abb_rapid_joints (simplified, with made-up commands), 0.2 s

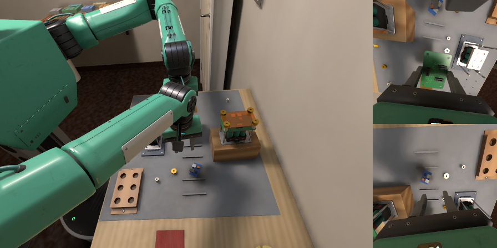R joints 100 13 -106 88 -79 76 139, 591 17 109, 0 1 -100, -92 -39 0, 42. L joints 100 41 -101 109 95 -84 -8, 551 167 138, 1 0 -100, -97 -26 -1, 65. Torso joints 576. Base. Camera 707 -286 592, -21 63 -75, 97 24 -7
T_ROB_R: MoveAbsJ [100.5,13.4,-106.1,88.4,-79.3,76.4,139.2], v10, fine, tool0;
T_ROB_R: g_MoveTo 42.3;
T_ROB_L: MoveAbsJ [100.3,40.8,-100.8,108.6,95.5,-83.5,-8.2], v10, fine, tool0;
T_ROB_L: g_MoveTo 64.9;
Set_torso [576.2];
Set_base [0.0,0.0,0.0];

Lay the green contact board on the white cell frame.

T_ROB_R: MoveAbsJ [98.3,13.1,-108.6,83.7,-80.1,74.2,154.2], v300, fine, tool0;
T_ROB_L: MoveAbsJ [101.3,39.3,-99.8,115.4,96.7,-83.9,-0.1], v300, fine, tool0;
T_ROB_L: g_MoveTo 55.2;
